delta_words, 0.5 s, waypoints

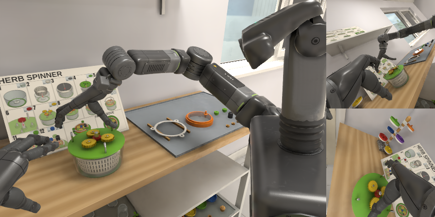R -220 315 554, 0 100 0, -100 0 1, 96, tips 15 -36 107, 21 130 107, 4 129 109, -13 130 105, -31 123 86. L -225 287 322, 12 64 76, -10 77 -63, 96, tips 15 12 123, 21 -106 124, 4 -106 125, -13 -107 122, -28 -104 102. Base. Camera 467, 1 40 92, 100 -2 0

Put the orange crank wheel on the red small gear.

R right 47 up 3 away 43 cw 10t499499499i500500500m500500500r500501499l500502497 L right 0 tipaway 0 B500500500
